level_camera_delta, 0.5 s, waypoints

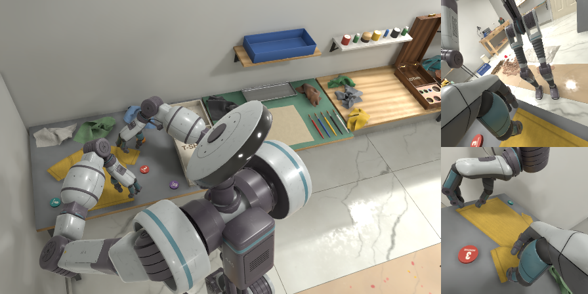R -271 1475 1118, -1 100 0, -90 -1 -44, 32, tips 21 32 154, 30 84 154, 6 84 154. L -265 1480 877, 0 100 0, -95 0 32, 32, tips 21 -31 153, 30 -84 155, 6 -84 155. Base. Camera 1531, 8 78 61, 99 -10 0

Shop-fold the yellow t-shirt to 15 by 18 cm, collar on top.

R502532499500495500501t500500500i500500500m500500500 L501531498500508500500t500500501i500500500m500500500 B500500500
